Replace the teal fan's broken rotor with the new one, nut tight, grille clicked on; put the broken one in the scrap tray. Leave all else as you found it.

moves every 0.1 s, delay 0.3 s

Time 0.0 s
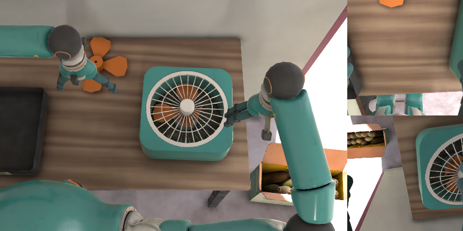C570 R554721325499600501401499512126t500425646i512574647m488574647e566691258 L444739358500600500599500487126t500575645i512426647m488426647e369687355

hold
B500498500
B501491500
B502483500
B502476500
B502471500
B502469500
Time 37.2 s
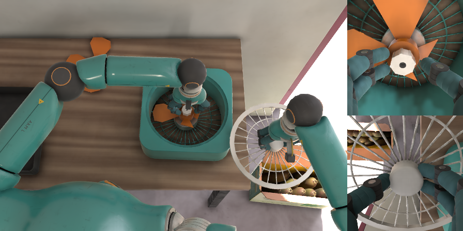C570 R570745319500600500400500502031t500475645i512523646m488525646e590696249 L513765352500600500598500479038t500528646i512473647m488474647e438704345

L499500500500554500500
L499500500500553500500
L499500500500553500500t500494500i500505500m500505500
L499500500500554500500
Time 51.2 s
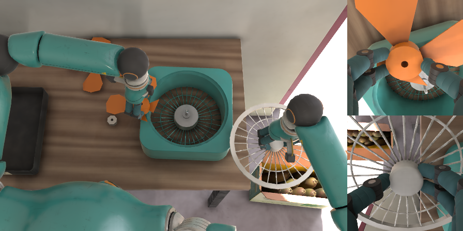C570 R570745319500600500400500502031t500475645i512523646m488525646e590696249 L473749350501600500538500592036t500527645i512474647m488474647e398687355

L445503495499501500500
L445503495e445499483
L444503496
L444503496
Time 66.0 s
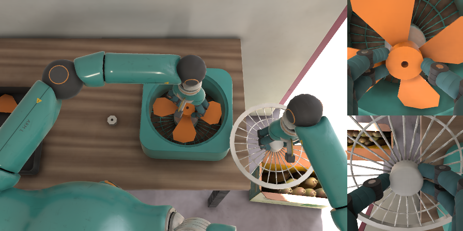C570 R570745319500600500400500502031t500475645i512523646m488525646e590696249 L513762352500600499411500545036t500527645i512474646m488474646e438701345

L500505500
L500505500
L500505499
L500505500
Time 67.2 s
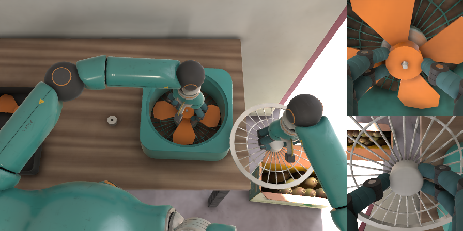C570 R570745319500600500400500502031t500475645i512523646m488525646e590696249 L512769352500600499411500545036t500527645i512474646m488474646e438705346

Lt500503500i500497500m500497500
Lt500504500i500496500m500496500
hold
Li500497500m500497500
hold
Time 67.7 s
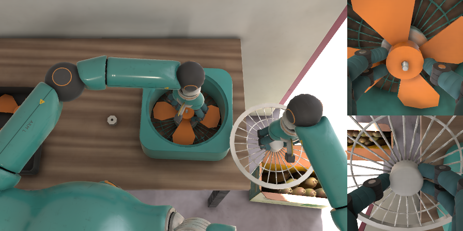C570 R570745319500600500400500502031t500475645i512523646m488525646e590696249 L512770352500600499411500545042t500530645i512471647m488471646e438705346

Lt500501500
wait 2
L500493500
L499483500
L496471500501501500500
L490464499501502500500t500496500i500504500m500504500
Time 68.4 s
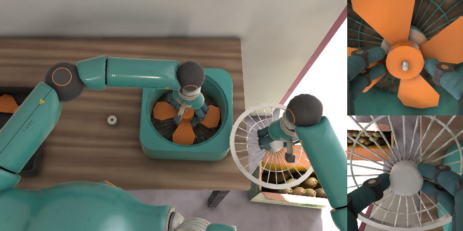C570 R570745319500600500400500502031t500475645i512523646m488525646e590696249 L512770352500600499411500545048t500533645i512468647m488468646e438705346

L476468499500505500500t500495500i500505500m500505500
L463478499500507500500i500505500
L452487499500509500500i500502500m500502500
L447493498499510500500t500492498i500507499m500506499
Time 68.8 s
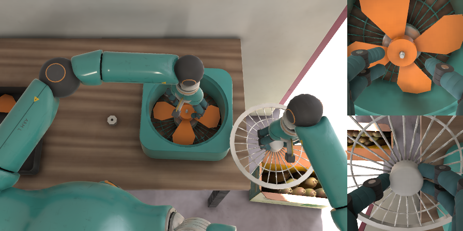C570 R570745319500600500400500502031t500475645i512523646m488525646e590696249 L510759352500600500412500547048t500533645i512468647m488468646e435699347

L445497498499511501500t500497500i500503500m500502500
L445501498499511501500t500492498i500507499m500507499
L445504498500510501500t500503501i500498500m500498500e446498506
L446507499500510501500e447500502
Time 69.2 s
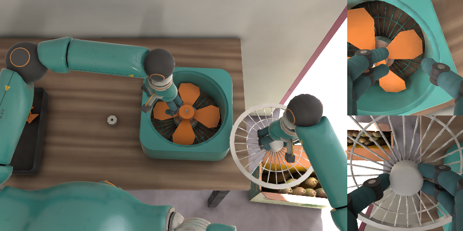C570 R570745319500600500400500502031t500475645i512523646m488525646e590696249 L488752351501600500419500559034t500526645i512474646m488474646e410693355

L451510499499510501500m500497501e452504499
L458514498499508500500
L472522499499505500500
L486531500500503501500
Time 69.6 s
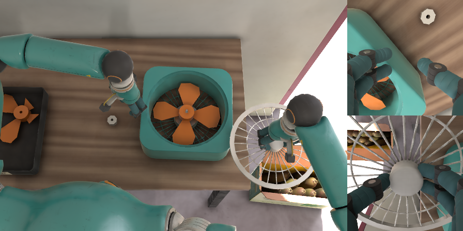C570 R570745319500600500400500502031t500475645i512523646m488525646e590697249 L465754351500600501430500571035t500526645i512475646m488474646e388694356

L495535500
L499534499
L500526500
L500517500
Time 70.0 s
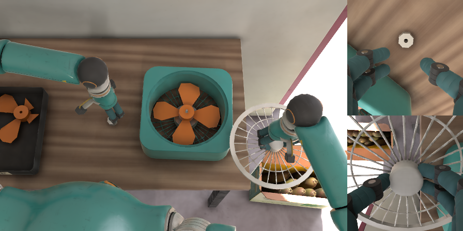C570 R570745319500600500400500502031t500475645i512523646m488525646e590697249 L455764351500600500435500576037t500527645i512474646m488474647e380701356

L500507500
L501502500
hold
L500500500
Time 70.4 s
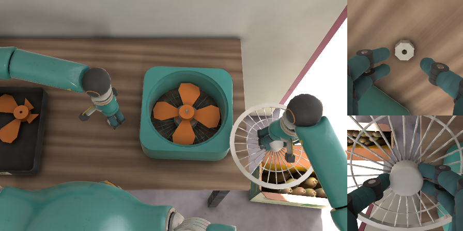C570 R570745319500600500400500502031t500475645i512523646m488525646e590697249 L454774351500600500435500576037t500527645i512474646m488474647e381705357

Rt500532486i500475490 L499501500
L499505500
L499510501
L499515501
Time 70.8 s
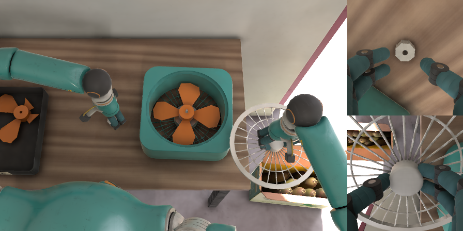C570 R570745319500600500400500502031t500475645i512523646m488525646e590697249 L454774351500600501435500576037t500527645i512474646m488474647e381705357

L499517500
L500514500
L500510500
L500505500
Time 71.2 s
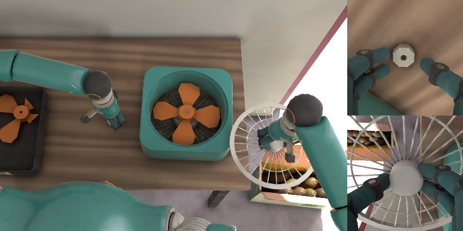C570 R570745319500600500400500502031t500475645i512523646m488525646e590697249 L454779351500600500435500576037t500527645i512474646m488474647e381708357

L500501500499500500500
L500500500
Lt500495500i500504500m500505500
hold
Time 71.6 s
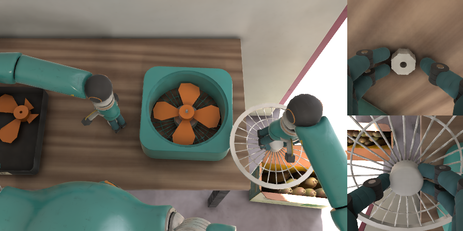C570 R570745319500600500400500502031t500475645i512523646m488525646e590697249 L454783351500600500435500576037t500527645i512474646m488474647e381710358

Li500504500m500505500
Lt500496500i500504500m500505500
Lt500496500i500504500m500505500
Lt500496500i500504500m500505500
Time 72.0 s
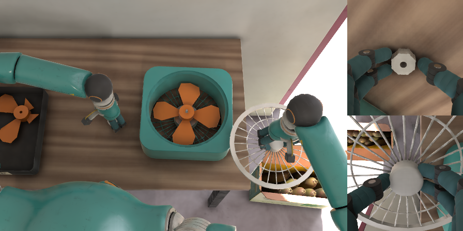C570 R570745319500600500400500502031t500475645i512523646m488525646e590697249 L454783351500600500435500576029t500523645i512477646m488477647e381711358

Lt500496500i500504500m500505500
Lt500501500i500504500m500501499
Lt500499500i500499500m500501499
Lt500493498i500504499m500506498
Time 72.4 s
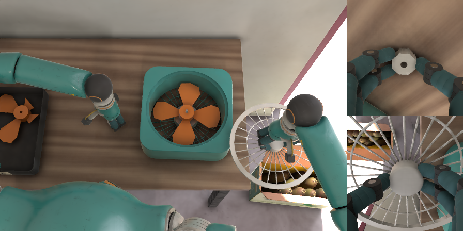C570 R570745319500600500400500502031t500475645i512523646m488525646e590697249 L454783351500600500435500576021t500520646i512481646m488482647e381711358

Lt500486495i500507497m500510497
Li500509497
Lt500488495i500509497m500511497
Li500509497
hold
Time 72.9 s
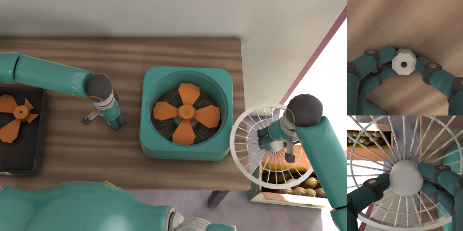C570 R570745319500600500400500502031t500475645i512523646m488525646e590697249 L454783351500600500435500576019t500519645i512482646m488483646e381711358

Lm500511496
hold
L500497500
L500493500500499500500
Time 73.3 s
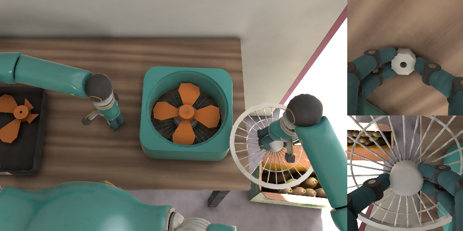C570 R570745319500600500400500502031t500475645i512523646m488525646e590697249 L454783351500600500435500576018t500518645i512482646m488483647e381711358

L500483500501498500500
L500471500501497500500t500488495i500510497e498479498
L501460500500495500500t500487495
L501453501500493500500m500512496
L506455501500492500500
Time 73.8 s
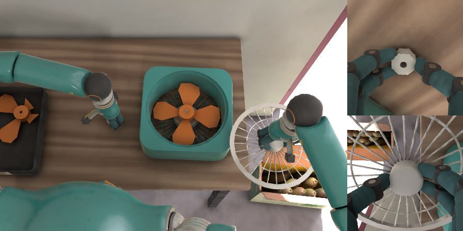C570 R570745319500600500400500502031t500475645i512523646m488525646e590697249 L454779351500600500434500575018t500518645i512482646m488483647e380709357

L516462501500491500500
L529475501499491500500t500486495
L541486501500492500500
L548494502500492500500i500511496
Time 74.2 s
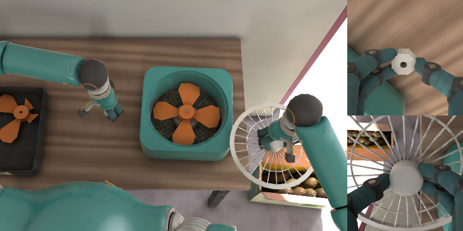C570 R570745319500600500400500502031t500475645i512523646m488525646e590696249 L455761351500600501427500568018t500518645i512482646m488483647e380698356

L551496502500492500500
L552497502500492500500t500485494m500513495
L552497501501492500500t500484494i500512496m500514495
L552497501501492499500
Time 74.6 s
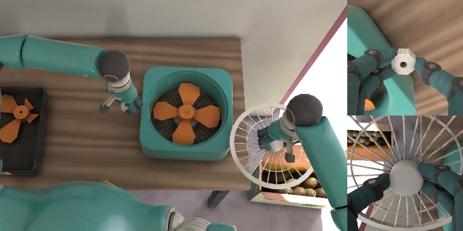C570 R570745319500600500400500502031t500475645i512523646m488525646e590696249 L471753351500600500419500559018t500518645i512482646m488483647e396694357

L552497502500492499500
L548498502500492499500
L540502501501493500500
L527508501501496500500
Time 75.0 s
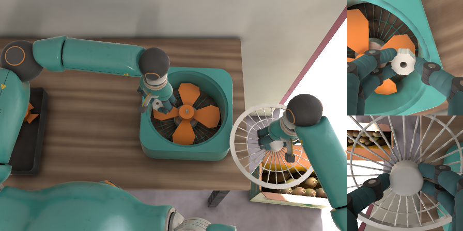C570 R570745319500600500400500502031t500475645i512523646m488525646e590696249 L493752352500600500412500548018t500517645i512482646m488483647e419694353

L514514501501498499500
L505518501
L501519501
L501516500
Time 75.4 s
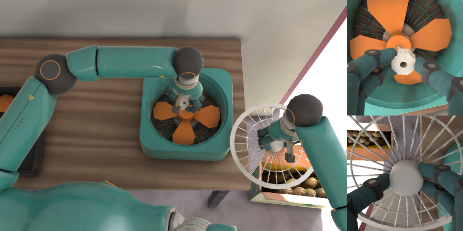C570 R571745319500600500400500502031t500475645i512523646m488525646e590696249 L511753352499600500408499540018t500517645i512482646m488483647e436696345

L500511500
L500506500
hold
hold
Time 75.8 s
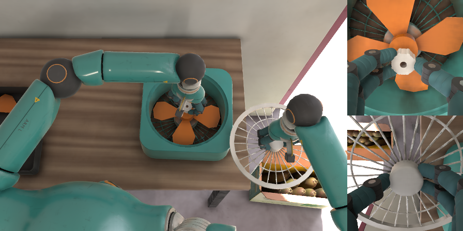C570 R570745319500600500400500502031t500475645i512523646m488525646e590696249 L512760352500600500408500539018t500517645i512482646m488483647e437700346

hold
L500501500
L500502500
L500504499
L500504499
L500504499
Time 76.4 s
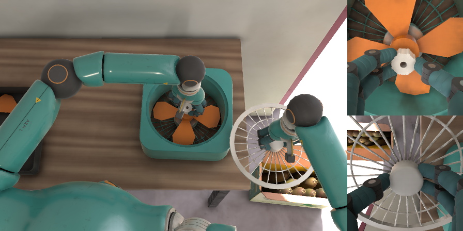C570 R570745319500600500400500502031t500475645i512523646m488525646e590696249 L512762352500600500408500539018t500517645i512482646m488483647e437701346

L500504500
L500505500
L500505500
L500504500
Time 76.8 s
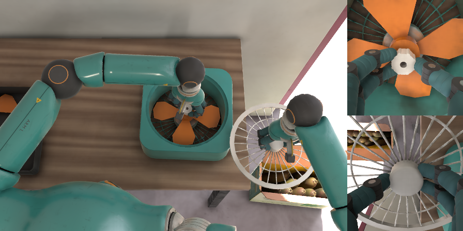C570 R570745319500600500400500502031t500475645i512523646m488525646e590696249 L512764352500600500408500539018t500517645i512482646m488483647e437702346

hold
hold
L500501500500522500500
L501501500500545500500
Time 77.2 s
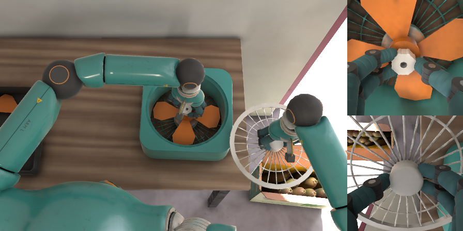C570 R570745319500600500400500502031t500475645i512523646m488525646e590696249 L512765352500600500408500539017t500518645i512483646m488484647e437702346

L501501500500555500500
L501501500500555500500
L501501500500555501500
L501501500500555501500
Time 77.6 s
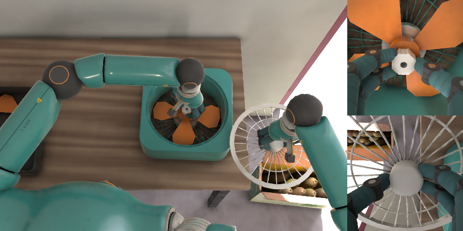C570 R570745319500600500400500502031t500475645i512523646m488525646e590696249 L512765352501600500439500579017t500518645i512483646m488484647e437703346

L501501500500555500500
L501501499500555500500
L501501499500555500500
L501501499500555500500
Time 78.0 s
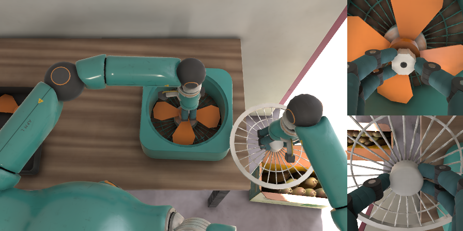C570 R570745319500600500400500502031t500475645i512523646m488525646e590696249 L513765352500600500515500599017t500518645i512483646m488484647e438705346

L500501499500555500500
L500501499500555500500
L500501499500555500500
L500501499500554500500
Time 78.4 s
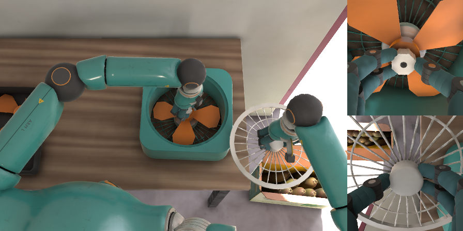C570 R570745319500600500400500502031t500475645i512523646m488525646e590696249 L513765352500600500582500557017t500518645i512483646m488484647e438706346

L500501499500554500500
L500501499499555500500
L500501499499555500500
L500501499500555500500
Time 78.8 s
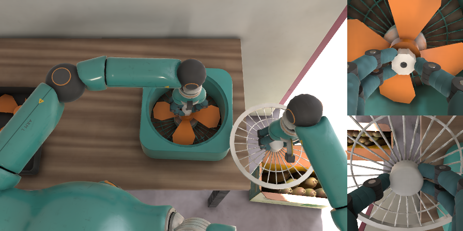C570 R570745319500600500400500502031t500475645i512523646m488525646e590696249 L513765352500600500600500490017t500518645i512483646m488484647e438706346

L500501499500555499500
L500501500500555500500
L500501500500554500500
L500501500499554500500
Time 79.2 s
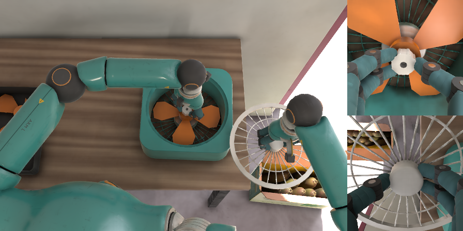C570 R570745319500600500400500502031t500475645i512523646m488525646e590696249 L513765352500600500561500421017t500517645i512483646m488484647e438707346

L500501500499555500500
L500501500500555500500
L500501500500555499500
L500501500499555500500t500488495i500509497m500510496
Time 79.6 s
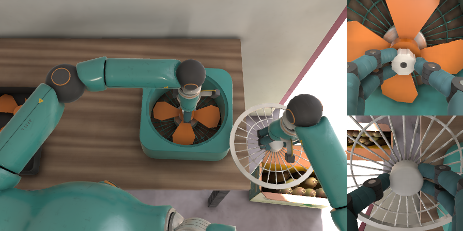C570 R570745319500600500400500502031t500475645i512523646m488525646e590696249 L512766352500600500486500401017t500518645i512483646m488484647e438708346

L500501500499555500500t500496498i500503499m500504499
L500501500500551500500t500501500i500499500m500499500
L500501500500532500500t500502500i500498500m500498500
L500501499500512500500t500503500i500497500m500496500
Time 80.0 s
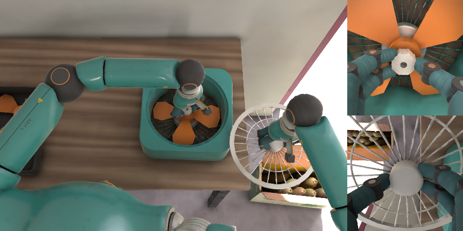C570 R570745319500600500400500502031t500475645i512523646m488525646e590696249 L512766352500600500418500442018t500518645i512483646m488483647e437708347

Lt500504500i500496500m500495500
Lt500508500i500490500m500490500
Lt500506500i500492500m500490500
Li500496501m500494500
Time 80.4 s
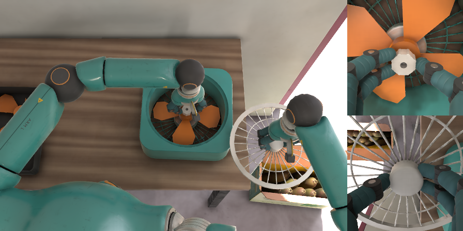C570 R570745319500600500400500502031t500475645i512523646m488525646e590696249 L512766352500600500403500477023t500521645i512480646m488481647e437709347

Lm500499500
L500500500500486500500
L500500500500465500500
L501500500500452500500
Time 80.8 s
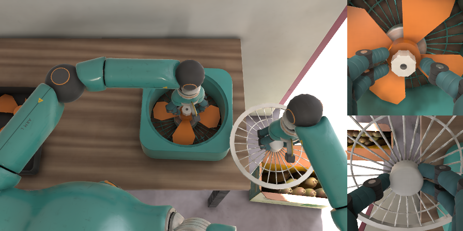C570 R570745319500600500400500502031t500475645i512523646m488525646e590696249 L512766352500600500403500477038t500527645i512473646m488472647e437709347

L501500500500447500500
L501500500500446500500
L500500500500446500500
L500500500500447500500
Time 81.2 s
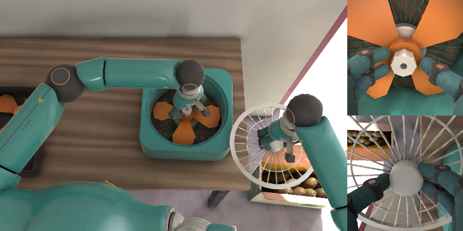C570 R570745319500600500400500502031t500475645i512523646m488525646e590696249 L512766352500600500427500432037t500527645i512474647m488473647e437709347

L501499500500447500500
L501499500500446500500
L501500500500447501500
L500501501500447501500
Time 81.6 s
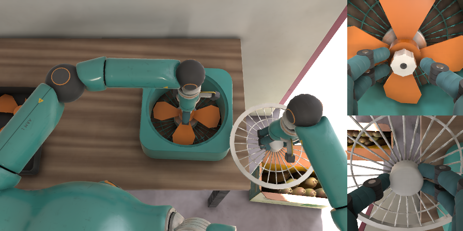C570 R570745319500600500400500502031t500475645i512523646m488525646e590696249 L513766352500600500507500400037t500527645i512474647m488473647e438708346

L500500501500446500500
L500500501501447500500
L500500501501447500500
L501500501500447500500
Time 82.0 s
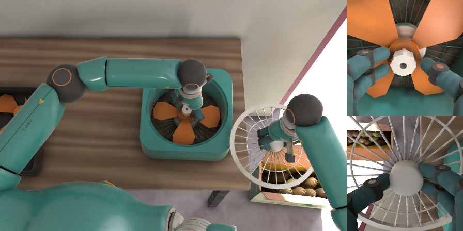C570 R570745319500600500400500502031t500475645i512523646m488525646e590696249 L513766352500600500569500428037t500527645i512474647m488473647e438708346

L500500501500447500500
L500500501500447500500
L500499501500447500500
L500499501500446500500
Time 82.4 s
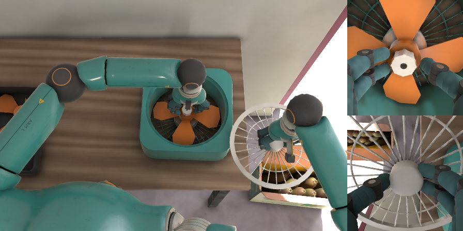C570 R570745319500600500400500502031t500475645i512523646m488525646e590696249 L513766352500600500600500498037t500527645i512474647m488473647e438707346

L499500500500447500500
L499500500500447500500
L499500501500447500500
L499500501500447501500
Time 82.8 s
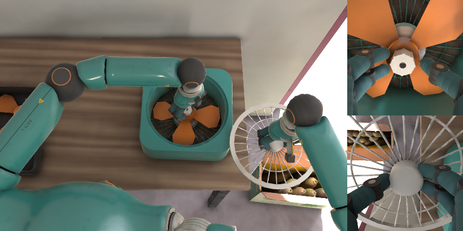C570 R570745319500600500400500502031t500475645i512523646m488525646e590696249 L513766353500600500571500570037t500527645i512474647m488473647e438706346

L499500500500446501500t500499500i500502500m500501500
L500500499500447500500t500495500i500506500m500505500
L499500500500447500500
L499500500500447500500t500495500i500506500m500505500
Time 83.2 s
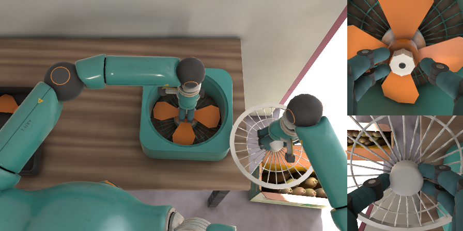C570 R570745319500600500400500502031t500475645i512523646m488525646e590696249 L512766353500600500501500600037t500527645i512474647m488473647e438705346

L499500500500446500500t500495500i500506500m500505500
L500500500500460500500t500495500i500506500m500505500
L500500500500481500500t500495500i500501500m500505500
Lt500495500m500505500
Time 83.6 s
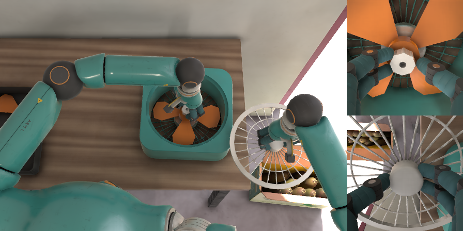C570 R570745319500600500400500502031t500475645i512523646m488525646e590696249 L512766353500600500430500571026t500522645i512480647m488478647e437704346

Lt500496499i500505498m500503499
Lt500490496i500511496m500508497
L500500501500514500500t500484492i500517494m500514494
L501500501500535500500t500482491i500517493m500515494
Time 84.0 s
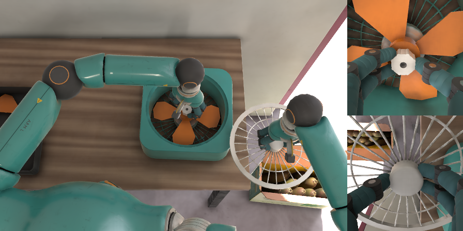C570 R570745319500600500400500502031t500475645i512523646m488525646e590696249 L512766352500600500413500550020t500519646i512481647m488481647e437703346

L501500501500549500500t500482492i500518494
L501499501500553500500
L501499501500553500500
L501499501500553500500
